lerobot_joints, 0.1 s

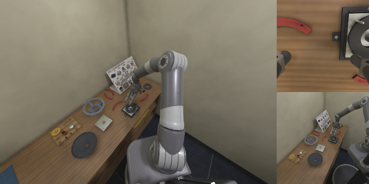R joints 20 47 31 98 -45 52 -113, 625 37 90, -1 1 -100, -59 81 2, 113, tips 0 -73 176, 30 125 157, 0 63 178, -30 125 157. Torso joints 818. Base. Camera 16 140 865, 64 -13 -75, -20 -98 0
{"j1.pos": 20.0, "j2.pos": 46.7, "j3.pos": 31.4, "j4.pos": 98.4, "j5.pos": -45.3, "j6.pos": 52.1, "j7.pos": -113.4, "grip.pos": 74, "thumb_x.pos": 0.0, "thumb_y.pos": -72.6, "thumb_z.pos": 176.3, "index_x.pos": 30.3, "index_y.pos": 124.6, "index_z.pos": 157.1, "middle_x.pos": 0.0, "middle_y.pos": 63.2, "middle_z.pos": 178.2, "ring_x.pos": -30.3, "ring_y.pos": 124.7, "ring_z.pos": 157.0, "t1.pos": 818.2, "forward.pos": 0.0, "left.pos": 0.0, "turn_left.pos": 0.0}

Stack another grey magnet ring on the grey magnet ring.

{"j1.pos": 20.9, "j2.pos": 50.9, "j3.pos": 30.2, "j4.pos": 90.3, "j5.pos": -45.7, "j6.pos": 55.5, "j7.pos": -117.8, "grip.pos": 62, "thumb_x.pos": 0.0, "thumb_y.pos": -65.1, "thumb_z.pos": 175.8, "index_x.pos": 30.3, "index_y.pos": 123.9, "index_z.pos": 157.4, "middle_x.pos": 0.0, "middle_y.pos": 51.0, "middle_z.pos": 178.2, "ring_x.pos": -30.3, "ring_y.pos": 124.3, "ring_z.pos": 157.6, "t1.pos": 818.2, "forward.pos": 0.2, "left.pos": 0.0, "turn_left.pos": 0.0}
